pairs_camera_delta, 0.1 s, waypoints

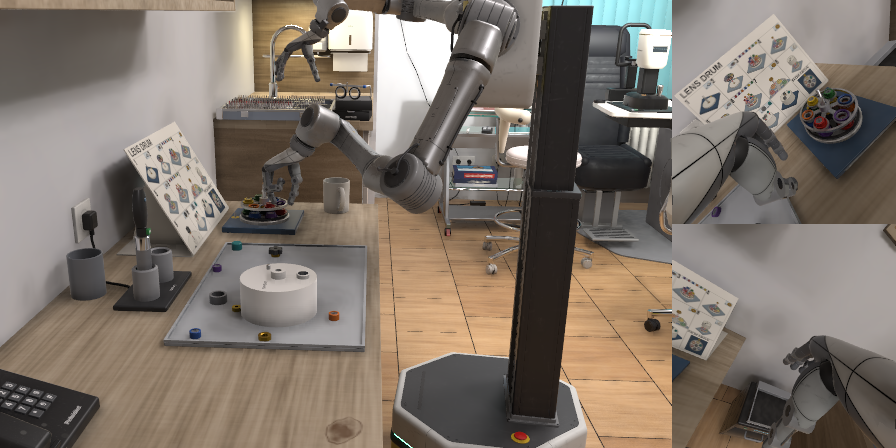R -119 -456 2109, -1 95 30, -96 -9 25, 104, tips 9 -10 133, 25 112 135, 7 113 135, -11 113 131. L -138 -64 1745, 1 95 31, 96 8 -27, 16, tips 15 -28 134, 16 -74 136, 7 -47 80, -11 -43 71. Base. Camera 574, 1 -95 -30

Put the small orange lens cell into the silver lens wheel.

R: position x=+0 y=+0 z=+1 rotation rx=+0.1 ry=-0.2 rz=-0.1 | L: position x=+25 y=+21 z=-46 rotation rx=-0.1 ry=-0.7 rz=-0.6 grip=-1 thumb thumb_x=+0 thumb_y=+0 thumb_z=+0 index index_x=+0 index_y=+1 index_z=-1 middle middle_x=+0 middle_y=+1 middle_z=+0 ring ring_x=+0 ring_y=+0 ring_z=+0 | base forward=+0 left=+0 turn_left=+0.0
